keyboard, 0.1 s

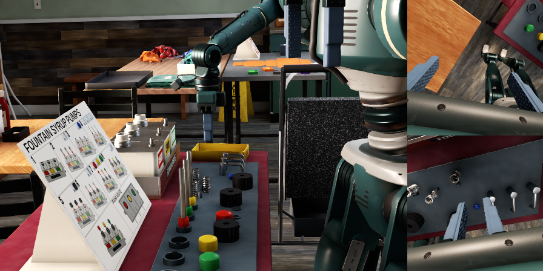R 1 377 1616, 0 100 0, 9 0 100, 26. L 141 89 843, 0 100 0, -26 0 96, 110. Base. Camera 499, -1 23 97, 100 3 0

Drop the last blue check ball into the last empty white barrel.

R> d17 f14 s4
